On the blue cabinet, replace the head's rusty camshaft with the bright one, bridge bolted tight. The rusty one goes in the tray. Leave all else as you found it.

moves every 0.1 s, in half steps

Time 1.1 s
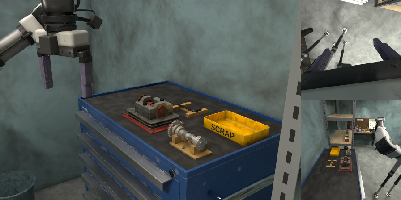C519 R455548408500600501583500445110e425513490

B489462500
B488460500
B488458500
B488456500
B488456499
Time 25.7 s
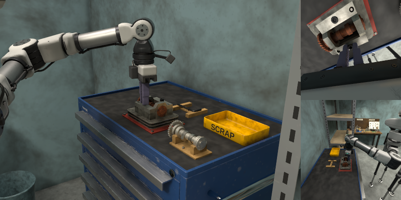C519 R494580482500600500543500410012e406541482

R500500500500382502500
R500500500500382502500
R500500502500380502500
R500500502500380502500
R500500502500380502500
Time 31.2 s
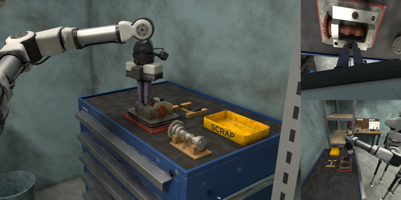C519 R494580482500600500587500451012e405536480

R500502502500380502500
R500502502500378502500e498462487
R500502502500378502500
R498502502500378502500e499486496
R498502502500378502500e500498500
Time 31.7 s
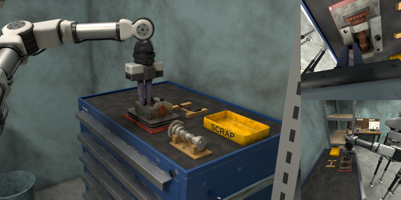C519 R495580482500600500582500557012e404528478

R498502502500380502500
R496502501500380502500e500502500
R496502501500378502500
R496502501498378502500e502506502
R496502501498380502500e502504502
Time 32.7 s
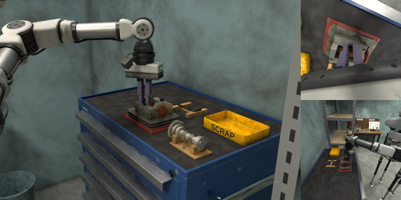C519 R494580483500600500404500528012e404528478

R498502498498380502500e502506502
R498502498498378502500e500506502
R498502498500378502500e502508502
R498502498500380502500e502502500
R500502498498380502500
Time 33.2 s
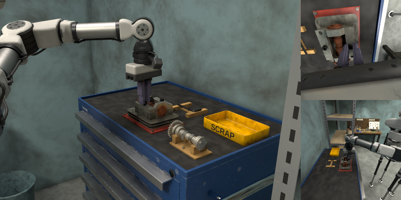C519 R494580483500600500433500426012e404528478

R500502498498388502500
R500500500500428500500
R500496500
R500496500500496500500
hold
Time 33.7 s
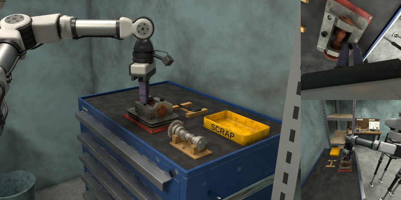C519 R494580482500600500470500404012e404524476

hold
R500502500
R500506500500500500510
hold
hold
hold
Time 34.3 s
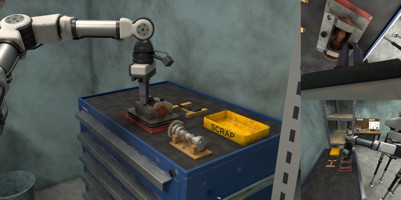C519 R494580482500600500470500404019e404524476

hold
hold
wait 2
R500498500500514500500
R500494500500530500500
R500492500500550500500
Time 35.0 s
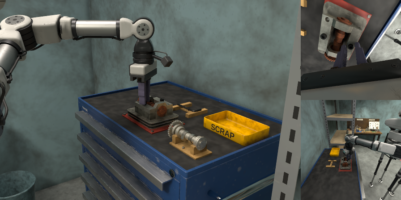C519 R494580482500600500460500408022e404524476

R500488500500568500500e502520509
R502484500500588500500e504526511
R502486502500602500500
R504488503500610500500
R507488504500612498500
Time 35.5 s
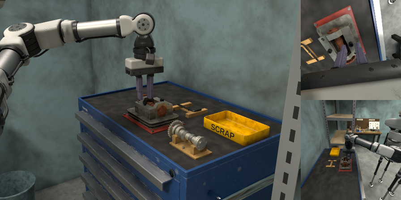C519 R494576483499600500406499467022e405530479

R511492506500612498500
R513496509500612500500
R515500509500614500500
R516500509500614500500e518508502
R516500511500612498500e516498499
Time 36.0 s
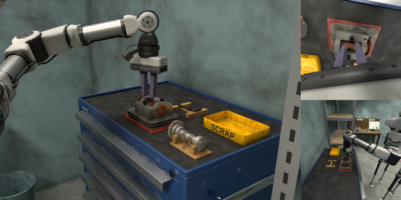C519 R498575485500600500425500566022e410535480

R516500511500612498500
R516500511500612500500
R516502509500614500500e517496497
R516500511500612498500e513490496
R516498511500612498500
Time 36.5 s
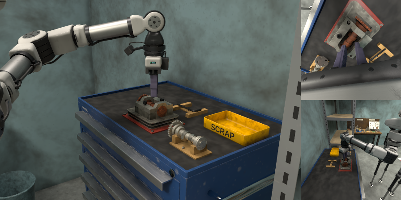C519 R502575488500600500519500598022e414535480

R516500511500614500500
R516502511500614500500e515496497
R515500509500612498500e513490496
R513500509500612498500
R513506509500612498500
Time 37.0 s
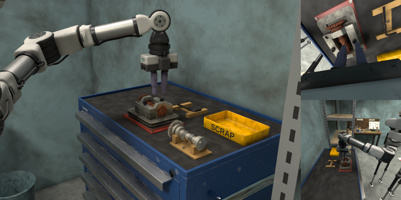C519 R506575490500600500594500533022e419537480

R511510506500612500500e513500498
R507512505500614500500e505492497
R504512503500614498500
R502516502500610498500
R500518502500606500500
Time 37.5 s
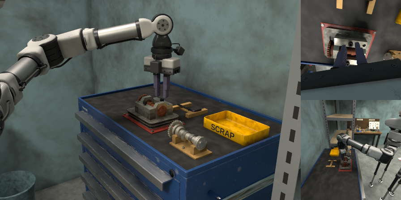C519 R508578492500600499576500435022e420539480

R500516500500594500500
R500512498500576498500
R500510498500554498500
R500506500500534500478
R500502500502516500500
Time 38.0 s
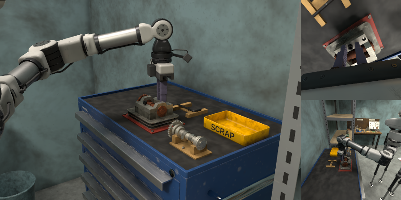C519 R508581492500600499523499403022e420542481

hold
R500500500500500500500
R500500502
hold
hold
hold
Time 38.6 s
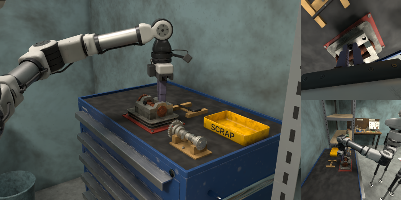C519 R508581492500600500522500402012e420542481

R500500500500452500500
R500500500500402500500
R500500500500380502500
R500500500500378502500
R500500500500378500500
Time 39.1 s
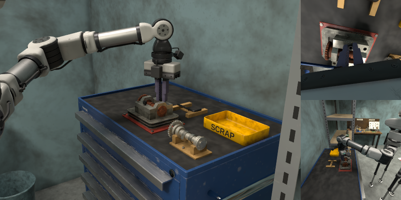C519 R508581492500600500590500457012e420540481

R500500500500378500500
R500500500500380500500
R498500500500380502500
R498500500500378502500
R498500500500378502500
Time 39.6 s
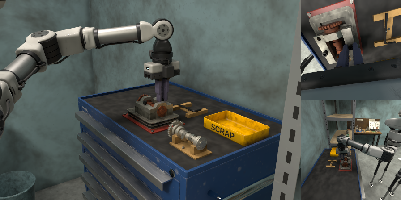C519 R509581492500600500577500563012e420535479

R498500500500380502500
R498500500500380502500
R498500500500378502500
R498500500498378502500
R498500500498380502500
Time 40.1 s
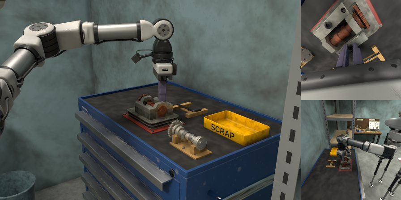C519 R509581492500600500476500597012e419530478

R498500500500380502500e498494498
R498500500500380502500
R498500500500378502500e499490496
R498500498500378502500e500502500
R498500498500380502500e500502500
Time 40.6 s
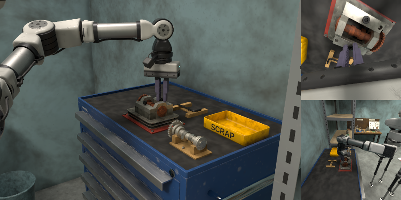C519 R508581492500600500402500521012e419528477

R498500498500380502500e500502500
R498500498500380502500e502506502
R498500498500380502500
R498500498498378502510e501492496
R498500498498378502506
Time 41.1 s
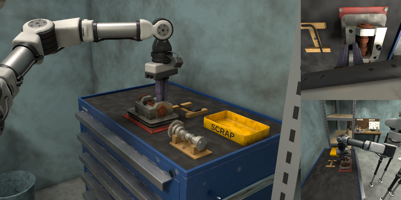C519 R508581492500600500439500421012e419527477

R500498500500396502500e503488495
R500498500500480502500
R500500500500568500500
R500502500500612500500
R500500500500620500500
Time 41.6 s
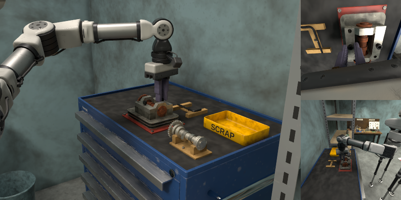C519 R508581492500600500420500439018e419528477

R500500498500620500500
R500500498500620498500
R500500500500620500500
R500500502500620500500
R500500500500622500500
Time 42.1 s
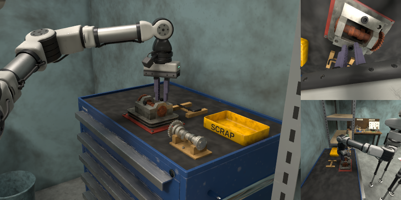C519 R508581492500600500411500545018e420534479

R500500500500622500500
R500502498500620500500
R500502500500620498500
R500500500498620498500
R500500500500620500500
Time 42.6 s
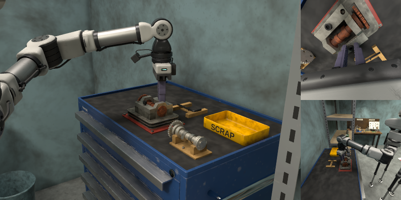C519 R508581492500600500501500600018e420539480

R502500500500620500500
R500500500500622500500
R500500500500622500500e498498500
R500500500500620500500
R500500500500620500500
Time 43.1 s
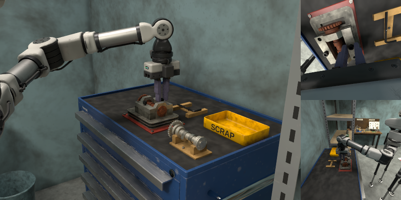C519 R508581492500600500591501542018e420540481

R500500500500620498500
R500500500500620498500e502502500
R500500500500620500500e501482496
R500500500500620500500
R500498500500620500482
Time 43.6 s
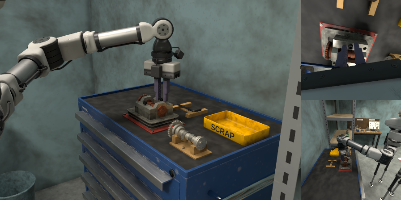C519 R508581492500600500578500437018e420540481

R500502500500622500500
R500500500500606500500
R500500500500522500500
R500500500500430500500
R500500500500386500500
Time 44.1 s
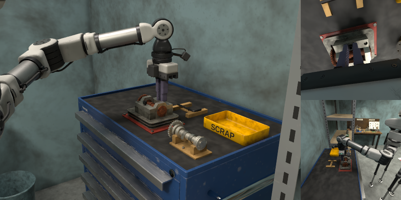C519 R508581492500600500565500424012e421541481

R500500500500380500500
R500500500500380500500
R500500500500378500500
R500498500500378502500
R500498500500380502500
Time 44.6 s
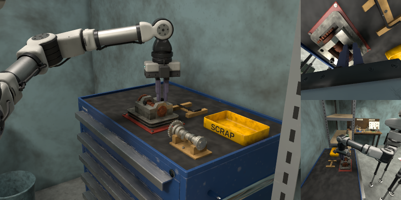C519 R508581492500600500597500525012e420537480

R498498500500380500500
R498498500500378500500
R498498500500378502500
R498498500500380502500
R498498500500380502500
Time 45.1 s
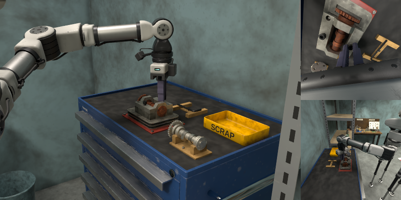C519 R509581492500600500519500598012e419532479

R498498500500378502500
R498498500500378502500
R498498500498380502500e501490496
R498498500498380502500e500496498
R498498500500378502500e500496498
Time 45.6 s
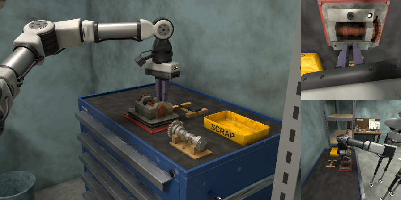C519 R509581492500600500420500560012e419528477

R498498498500378502500e500504502
R498498498500380502500
R498498498500380502500e500502500
R498498498500380502500e500508502
R498498498500380502500
